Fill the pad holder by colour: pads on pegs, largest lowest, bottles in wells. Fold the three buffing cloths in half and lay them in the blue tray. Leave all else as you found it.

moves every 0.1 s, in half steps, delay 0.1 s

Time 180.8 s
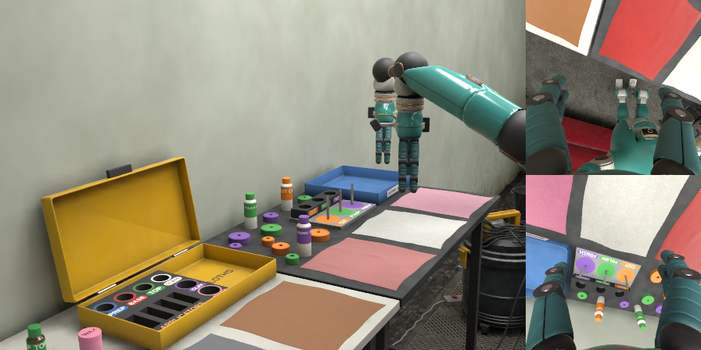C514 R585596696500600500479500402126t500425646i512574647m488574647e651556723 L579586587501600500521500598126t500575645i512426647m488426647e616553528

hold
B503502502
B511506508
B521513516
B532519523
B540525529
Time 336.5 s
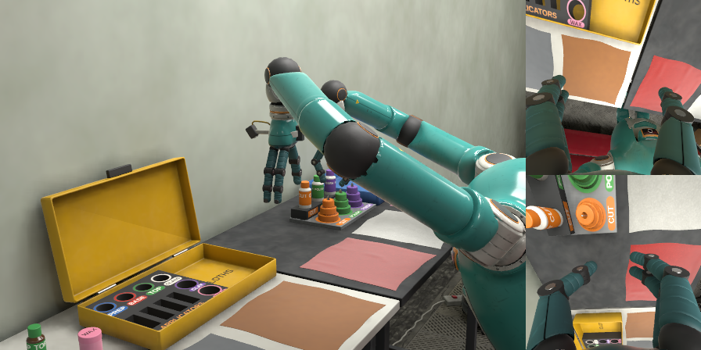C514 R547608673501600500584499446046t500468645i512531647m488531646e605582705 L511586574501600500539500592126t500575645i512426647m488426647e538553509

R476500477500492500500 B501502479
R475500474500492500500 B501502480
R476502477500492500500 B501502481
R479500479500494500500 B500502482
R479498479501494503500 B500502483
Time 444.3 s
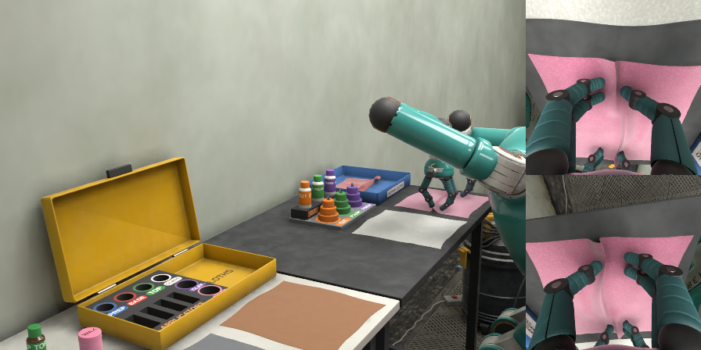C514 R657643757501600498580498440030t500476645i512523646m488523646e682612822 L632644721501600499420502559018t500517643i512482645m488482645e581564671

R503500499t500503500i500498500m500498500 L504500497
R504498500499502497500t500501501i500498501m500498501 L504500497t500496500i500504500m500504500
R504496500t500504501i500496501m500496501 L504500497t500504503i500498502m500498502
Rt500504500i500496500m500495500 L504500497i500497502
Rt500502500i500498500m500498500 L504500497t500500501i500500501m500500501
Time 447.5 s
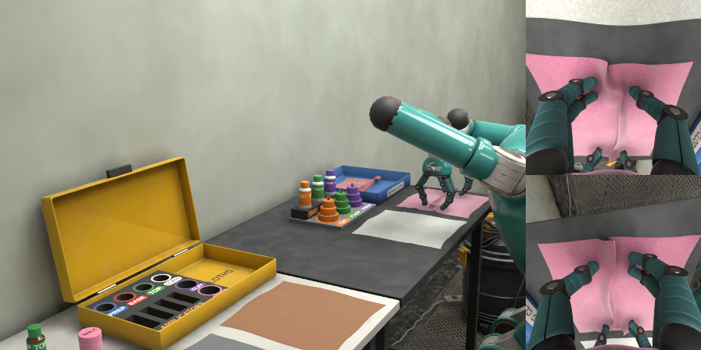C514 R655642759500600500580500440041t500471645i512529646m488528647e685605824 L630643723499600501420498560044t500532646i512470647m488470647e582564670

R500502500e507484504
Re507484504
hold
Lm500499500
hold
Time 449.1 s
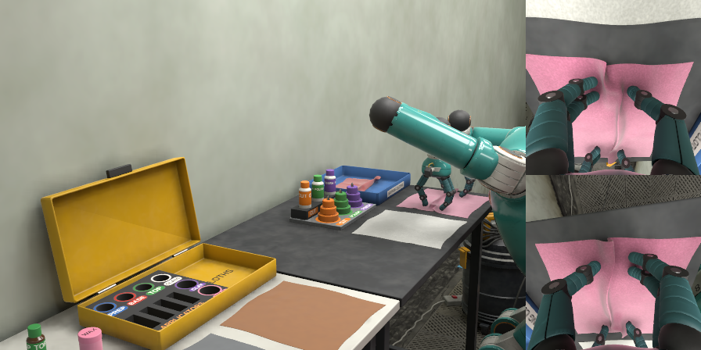C514 R655643759499600501580502440038t500474645i512529646m488529646e683612822 L630643723499600501420499560039t500528645i512471646m488473647e581564670

R493504505t500499501i500500501m500499500e507484504 L496500504i500504500m500500501
Rt500502500i500498500m500495500e507482504 L493502505i500503500m500502500
R494504504t500502500i500497500m500499500 L494502504t500498500i500503500m500504500
R494504504502500501500t500504500i500495500m500499500e506484505 L494502504t500499500i500501500m500503499
R493504505t500504500i500495500e510478507 L494502504t500495499i500503499m500506499
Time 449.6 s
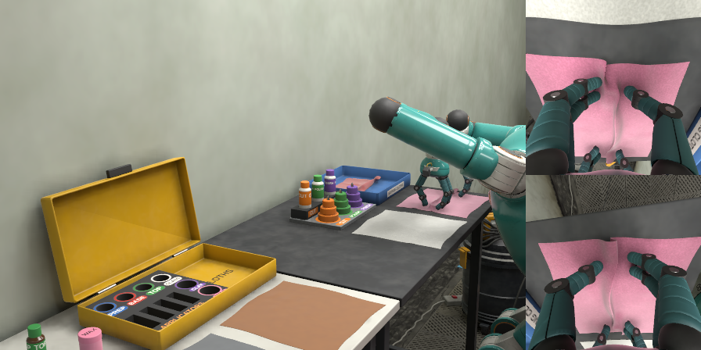C514 R654643759499600501580501440035t500477645i512527647m488531647e685608823 L629643724499600501420499560031t500523645i512476646m488474647e581564670

R493504505t500504500i500495500m500499500e507480504 L494502504t500496500i500505500m500501499
Rt500504500i500495500m500499500e505484503 L496500504m500499500
R496504504t500504501i500495500m500499500 L496500504t500497501
R493504505i500494500m500499500e505490503 L496500504t500496500i500505500
Rt500502499i500496499m500497499 L496502504t500496500i500505500
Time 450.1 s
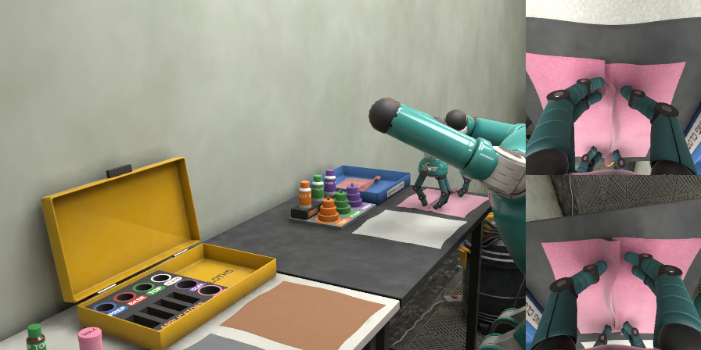C514 R653643760499600501580501441029t500483645i512524647m488535647e686603824 L628643725499600501420498560024t500519645i512480647m488476646e581565670

Rt500506497i500491498m500492499 Lt500499500i500502500
R496506504t500510495i500487496m500490498 Lt500497499i500502499m500503499
Rt500499501i500499499m500498500 Lt500499500i500503500m500503500
Rm500493501 Lm500510500
Rt500496502i500501501m500500501 L500500500t500498499i500502499m500501500
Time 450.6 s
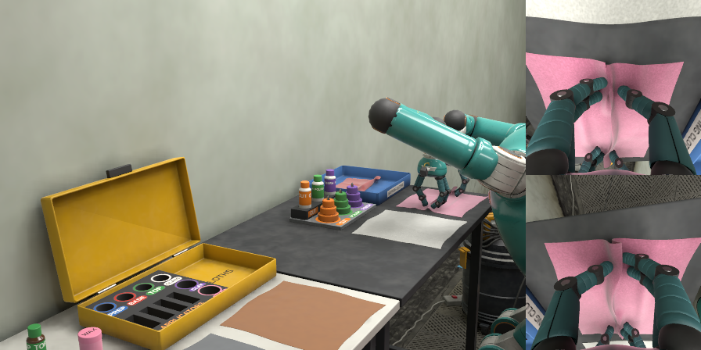C514 R653643761499600501580502440015t500491643i512518645m488527645e687603824 L627644725499600501420498560016t500514645i512484646m488477646e581565670

Rt500503499i500495500m500496500 Lt500501500i500501500m500502500
Rt500509496i500491498m500494498 Lm500501500
Rt500509496i500491497m500492498 Lt500498500i500502500m500504500
Ri500493498 Lt500501501i500501501m500502501
Rt500503499m500495499 Li500499500m500501500
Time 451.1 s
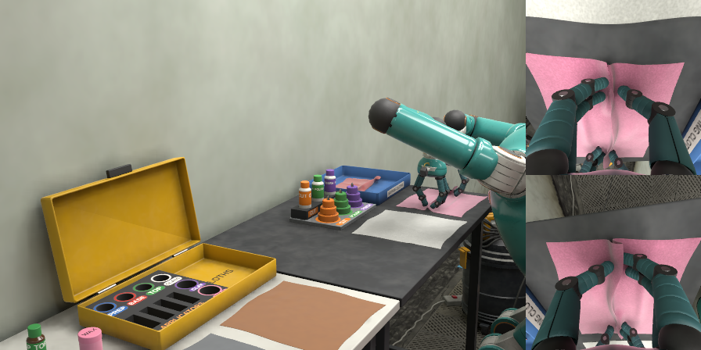C514 R652644761499600501580502440008t500494642i512514645m488524645e687603824 L627644725499600501420498560013t500514645i512486646m488482646e581565670

R500500500t500502500m500497500 Lt500497499i500503499m500503499
Rt500502500i500498500m500497500 Lt500501500i500499500m500504500
Rt500502500 Lt500501500i500500501m500503500
Rt500503500i500497500m500497500 Li500499501
Rm500498500
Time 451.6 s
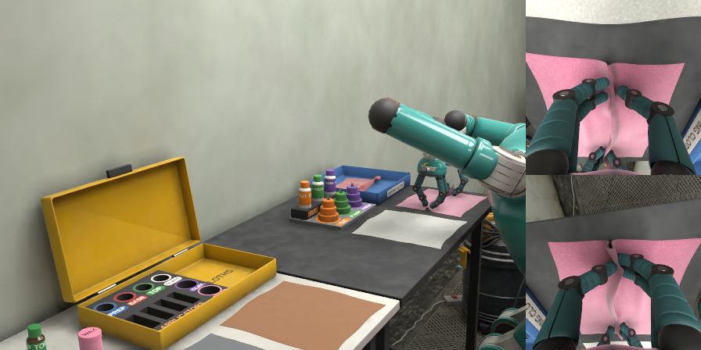C514 R652644761498600501580502440000t500497642i512511644m488518645e687602824 L627643725499600501420498560011t500515645i512487647m488486646e581565670

Rt500500501i500498500m500500501 L500498500499500502500t500508500i500490500m500492500
Rt500499501i500499500m500501501 L501494498t500515500i500481499m500485500
Rt500498501m500502501 L504492497i500484499
Rt500498502i500500501m500503501 L504492496502500501500i500492500
Rt500498502i500501501 L507494495
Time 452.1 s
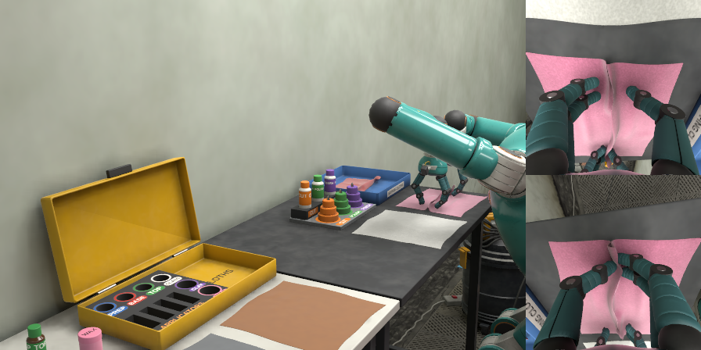C514 R652644761498600501580502440001t500496643i512510645m488517645e687602824 L627642725498600501420498560039t500528645i512471646m488473647e581564670

Rt500498501 L507498495
L506500496
L506502496
Rt500499501 L506504496
Rm500502501 L504506497
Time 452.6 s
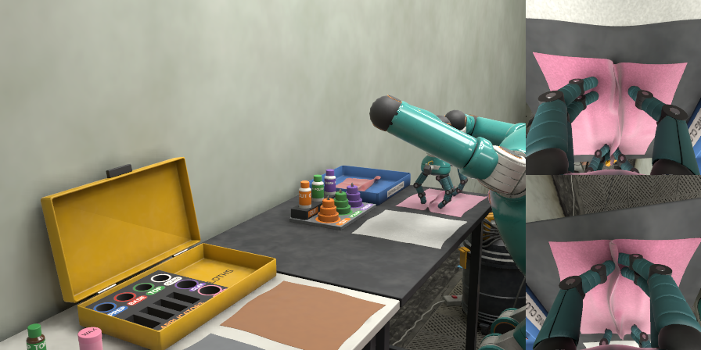C514 R652643761498600501580502440003t500494644i512511646m488518645e687602824 L629642724498600502420497560042t500530645i512471647m488471647e582563670

L503508499
L500506500
L500504500
hold
L499502502t500499500i500501500m500501500
L496502503t500493499i500506499m500506499
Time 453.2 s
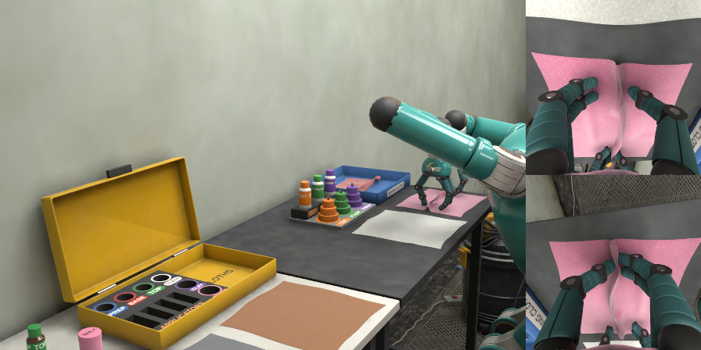C514 R652643761498600501580502440003t500494645i512511646m488518646e687602824 L630643723498600502420497560042t500530645i512471646m488471646e582564670

Lt500499500i500501500m500501500
L495502502t500492498i500508499m500507499
L496500503t500499501i500502501m500501501
L496500504t500496500i500503500m500503500
L496500504t500490497i500509498m500508498
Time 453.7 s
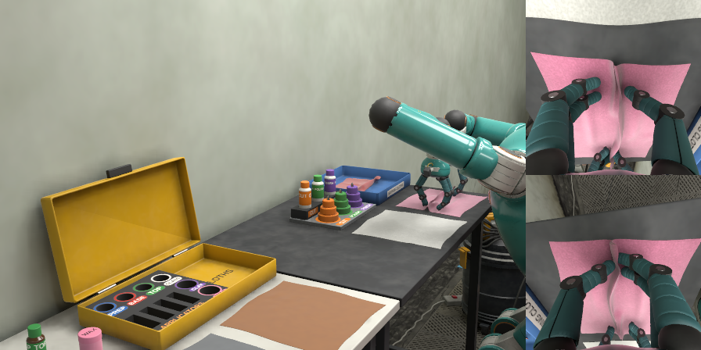C514 R652643761498600501580502440003t500494645i512511646m488518646e687602824 L629643724498600502420497560031t500523644i512475646m488476646e581564670

Lt500499500i500502500m500501500
L496500503t500494499i500506499m500506499
L495500502t500503502i500500501m500500501
L495500502t500500501i500501500m500501500
L496500503t500492497i500507498m500507498
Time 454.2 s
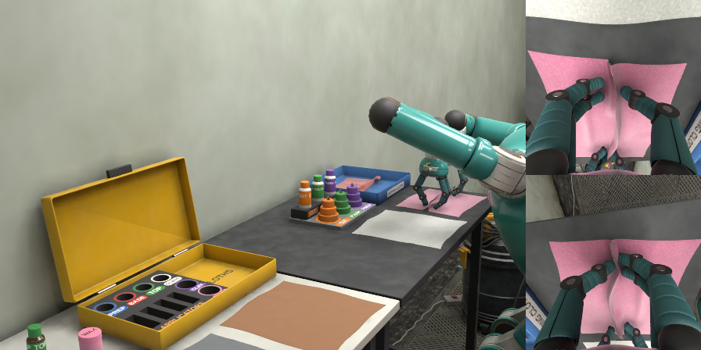C514 R652643761498600501580502440003t500494645i512511646m488518646e687602824 L628643725498600502420497560020t500518644i512480646m488481646e581564670

L496500503t500498501i500504501m500503501
L496500503m500502501
L496500503t500499500i500501500m500501500
L496500503t500499501i500502500m500501500
Lt500494498i500506498m500505499
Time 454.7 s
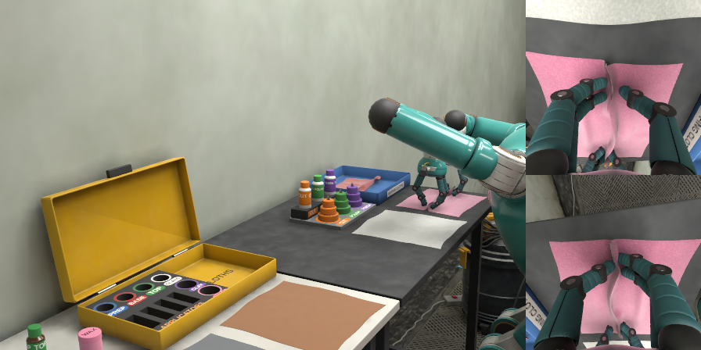C514 R652643761498600501580502440003t500494645i512511646m488518646e687602824 L627643725498600502420497560015t500516645i512484647m488484646e581565670

Lt500487494i500511496m500511496
Lt500499500i500501500m500500501
Lt500505503i500497502m500497502
Lt500509504i500494503
Lt500504502i500497501
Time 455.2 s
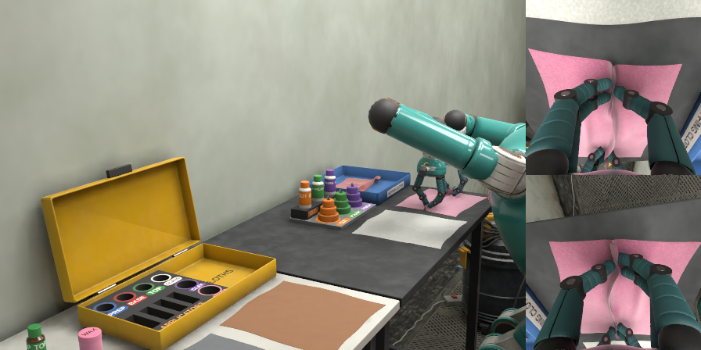C514 R652643761498600501580502440003t500494645i512511646m488518646e687602824 L626643726498600502420497560006t500511644i512489645m488488646e581565670

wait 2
Ri500501501 Lt500497499i500502499m500502499
R500502500498500499500t500494501i500500501m500498501 L500500500498500499500t500494498i500504499m500505499
R500500500m500497501 Lt500499500i500500501m500501500
Rt500499501i500497501m500497501 L500500500499500497500t500497499i500502500m500502499
R500502500501500498500t500505500i500496500m500495500 Lt500499501i500502501m500502501
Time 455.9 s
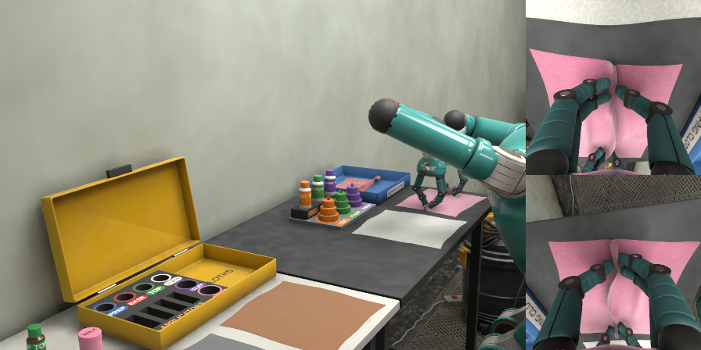C514 R652643761499600501580501440006t500491645i512510646m488517646e687602825 L626643726498600501420498560006t500511645i512488646m488489646e581565670

R499502502499500497500i500495500m500495500 Lt500497501i500505500m500504501
R499502502t500506500i500494500m500494500 L499500502t500497501
Rt500505500i500495500m500494500 Lt500495500i500505500m500505500
Ri500499499m500494499 Lt500495500i500505500m500506500
Rt500502499m500494500 Lt500494500i500506500m500506500
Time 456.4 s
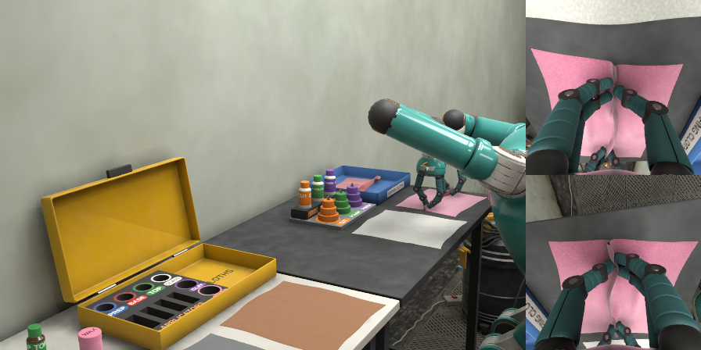C514 R652643761500600500580500440000t500494647i512508648m488512647e687602824 L626643726499600501420499560000t500508646i512492647m488492647e581565670

Rm500494500 Lt500493499i500507499m500507499
Rm500494499 Lt500495498i500504498m500505498
Rm500492499 Lt500490495i500508496m500509496
Rt500506498i500497499m500495498 Lt500486493i500512495m500513494
Rt500510495i500494497m500493496 Lt500485493i500513495m500514494
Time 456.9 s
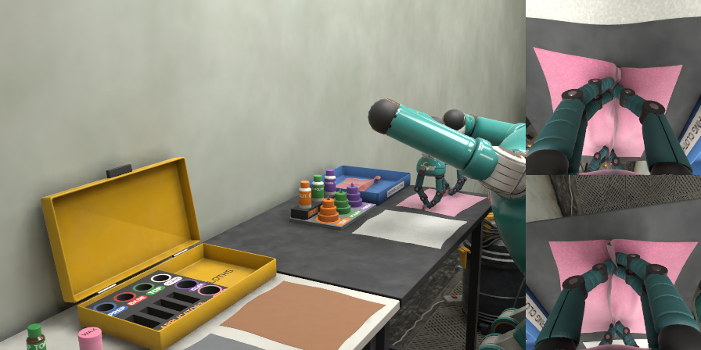C514 R652643761500600500580500440000t500494647i512508647m488507648e687602824 L627643726499600501420499560000t500507647i512493648m488494648e581565670

Rt500514493i500490496m500490495
Rt500514493m500489495
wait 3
R500496500 L498496499
R500492500 L500490500
R500488500 L500486500
R500486500 L500486500
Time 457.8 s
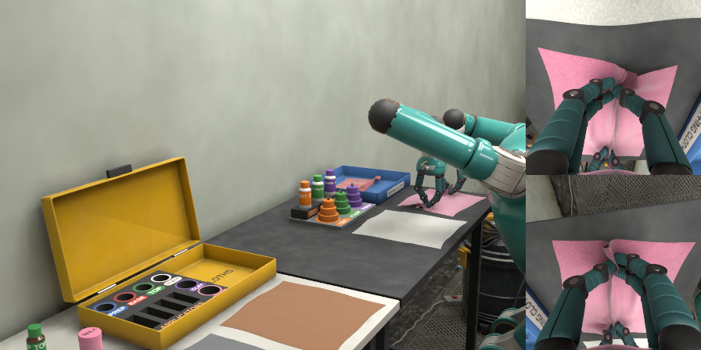C514 R652642761500600500580500440000t500495646i512507647m488507647e687602824 L626642726499600501420499560000t500507647i512494648m488494648e581565669

R500484500e500484500 L500486500
R500484500e501476498 L500484500
R500486500e504474500 L500484500
R500486500e506474501 L500486500
R500486500 L500486500
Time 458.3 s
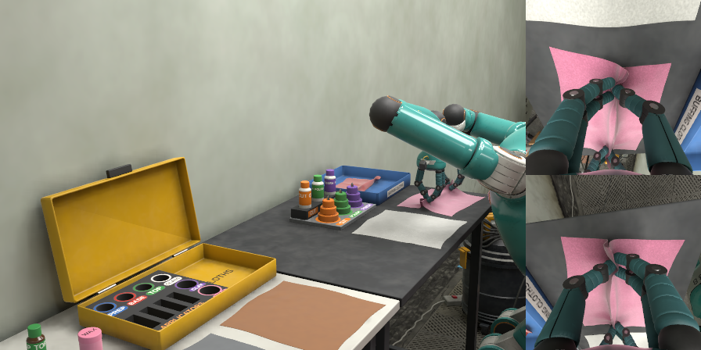C514 R652638761500600500580500440000t500496646i512507647m488507647e687596824 L626638726499600501420499560000t500507647i512494648m488494648e581563668

R500486500 L500486500
R500486500 L500486500
R500488500 L500488500
hold
hold
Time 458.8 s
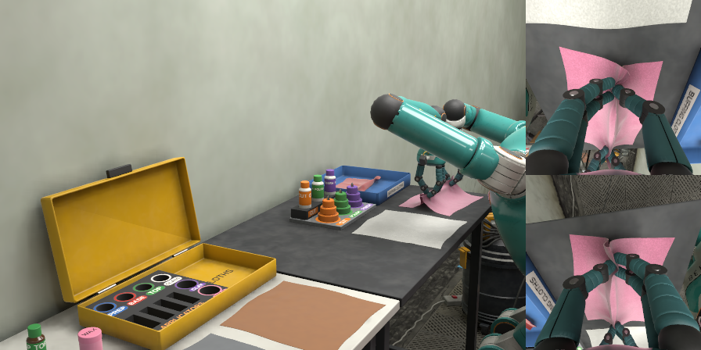C514 R652635761500600500580500440000t500496646i512507647m488507647e687594824 L626635726499600501420499560000t500507647i512494648m488494648e582562667

R500500500
L500500500
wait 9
R500488500 L500488500e504488496
R500474500 L500474500
R499458502 L497460501
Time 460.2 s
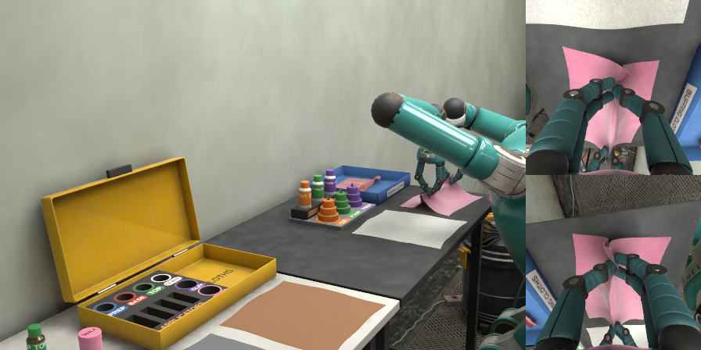C514 R652632761500600500580500440000t500496646i512507647m488507647e687592824 L626632726499600501420499560000t500507647i512494648m488494648e583560666

R499450502e504462496 L497452501
R497442501e508446493 L497444501
R497440501e504452491 L497442501
R496440504e509452491 L496440503
R489442508e510452489 L493442505e500498500
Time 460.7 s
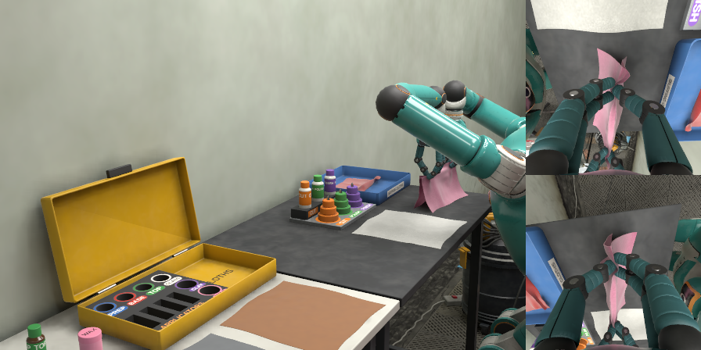C514 R652618761500600500580500440000t500496646i512507647m488507647e688583823 L626618726499600501420499560000t500507647i512494648m488494648e585556664

R482448513502500501500e510454489 L486448511e498506504
R472454520504498502500e509462491 L474454516499498502500
R462462526503496504500e507468490 L466460523501496503500
R456470529502496505500e504474491 L462468528503496504500
R455478531504496504500e504474491 L456476529502496505500
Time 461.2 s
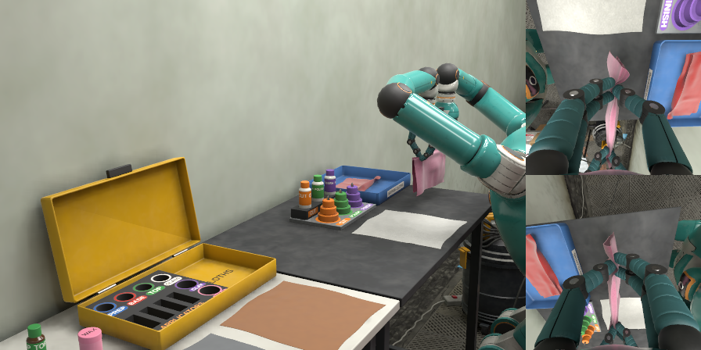C514 R644605766498600501581502442000t500496646i512507647m488507647e691571820 L619606730498600502419498558000t500507647i512494648m488494648e585554664

R454480533504498504500e497482492 L455478531504496506500
R453482532504498506500e493488492 L455480531504496504500
R453484532504496506500e496484491 L453482530503496504500
R453486532e491488491 L453486530503498504500
R452486534503498504500e484494492 L453488532502498505500
